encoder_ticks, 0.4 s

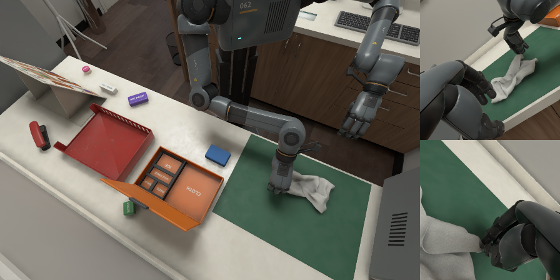R joints 33 12 -47 84 -4 -89 80, 613 -47 51, 1 1 -100, 88 -47 0, 0, tips 16 49 119, 25 59 125, 6 53 122, -13 52 121. L joints -6 77 -15 134 60 -33 8, 489 223 148, 19 -17 -97, -75 61 -26, 36, tips 17 -21 123, 26 -73 125, 6 -73 125, -15 -73 121. Torso joints 797. Base. Camera 747 -298 800, -45 5 -89, 22 97 -5
2429,2188,1519,3001,2005,1034,2955,0,16,49,119,25,59,125,6,53,122,-13,52,121,1974,2923,1879,3569,2728,1677,2142,36,17,-21,123,26,-73,125,6,-73,125,-15,-73,121,797,0,0,2048

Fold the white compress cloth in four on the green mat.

2431,2192,1532,3031,2008,1006,2940,0,21,71,107,23,35,114,6,46,119,-13,51,121,1975,2923,1879,3569,2728,1677,2142,36,17,-21,123,26,-73,125,6,-73,125,-15,-73,121,797,0,0,2048
